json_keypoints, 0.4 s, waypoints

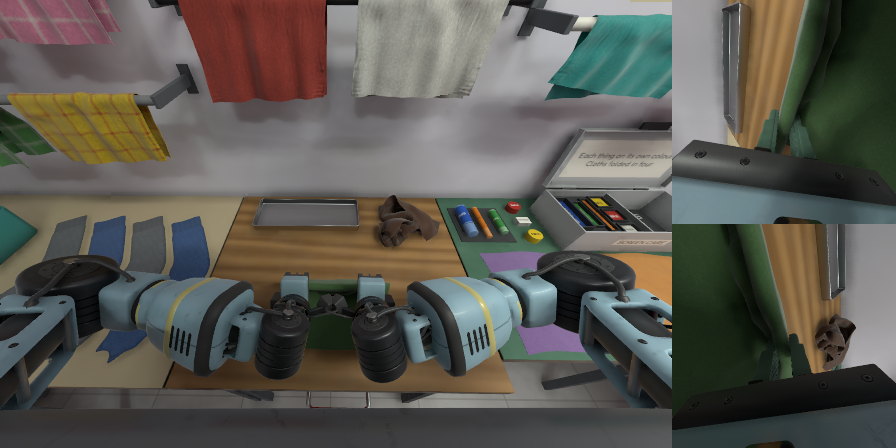R 441 -68 817, 76 -3 -65, 65 -2 76, 17. L 444 77 818, 76 0 -65, -65 2 -76, 17. Base. Head 0 48. Camera 192 0 1309, 67 0 -74, 0 -100 0
{"right": {"points": [349.6, -64.5, 894.7, 429.2, -67.7, 803.1, 452.9, -68.4, 831.0]}, "left": {"points": [352.9, 77.2, 895.8, 432.3, 77.4, 804.0, 456.1, 76.8, 831.9]}, "base": [0.0, 0.0, 0.000], "head": [-0.002, 0.839]}

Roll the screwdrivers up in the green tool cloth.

{"right": {"points": [347.2, -64.2, 889.1, 427.5, -67.5, 798.3, 449.4, -68.1, 824.0]}, "left": {"points": [350.0, 77.3, 890.2, 430.1, 77.6, 799.3, 452.0, 77.0, 824.9]}}
